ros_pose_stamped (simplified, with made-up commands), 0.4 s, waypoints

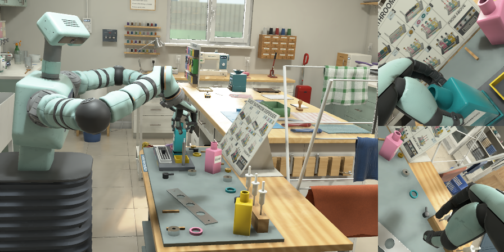R 499 -261 275, 0 0 -100, 94 34 0, 14, tips 13 21 104, 13 58 105, 5 36 62. L 556 223 157, -3 3 -100, -100 -5 2, 45, tips 13 -8 105, 20 -65 105, 6 -65 105. Base. Camera 268 -1630 631, 17 96 -24, 99 -16 5
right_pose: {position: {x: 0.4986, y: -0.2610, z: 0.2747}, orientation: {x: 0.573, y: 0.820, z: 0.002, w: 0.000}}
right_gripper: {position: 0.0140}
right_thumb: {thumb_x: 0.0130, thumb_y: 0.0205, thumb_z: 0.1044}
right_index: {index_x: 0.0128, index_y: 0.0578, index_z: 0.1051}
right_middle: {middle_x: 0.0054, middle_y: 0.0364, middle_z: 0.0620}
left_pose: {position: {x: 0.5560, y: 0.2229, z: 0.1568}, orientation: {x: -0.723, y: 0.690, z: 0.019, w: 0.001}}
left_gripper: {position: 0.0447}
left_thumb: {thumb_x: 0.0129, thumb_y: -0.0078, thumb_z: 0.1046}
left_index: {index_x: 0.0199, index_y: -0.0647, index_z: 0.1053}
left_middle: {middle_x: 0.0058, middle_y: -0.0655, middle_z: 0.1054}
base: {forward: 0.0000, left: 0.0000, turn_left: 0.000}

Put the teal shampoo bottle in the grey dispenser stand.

right_pose: {position: {x: 0.4988, y: -0.2606, z: 0.2747}, orientation: {x: 0.573, y: 0.820, z: 0.002, w: 0.000}}
right_thumb: {thumb_x: 0.0130, thumb_y: 0.0206, thumb_z: 0.1044}
right_index: {index_x: 0.0128, index_y: 0.0575, index_z: 0.1051}
right_middle: {middle_x: 0.0054, middle_y: 0.0366, middle_z: 0.0614}
left_pose: {position: {x: 0.5557, y: 0.2204, z: 0.1502}, orientation: {x: -0.720, y: 0.693, z: 0.019, w: 0.027}}
left_gripper: {position: 0.0301}
left_thumb: {thumb_x: 0.0139, thumb_y: -0.0281, thumb_z: 0.1017}
left_index: {index_x: 0.0189, index_y: -0.0537, index_z: 0.1035}
left_middle: {middle_x: 0.0055, middle_y: -0.0556, middle_z: 0.1032}
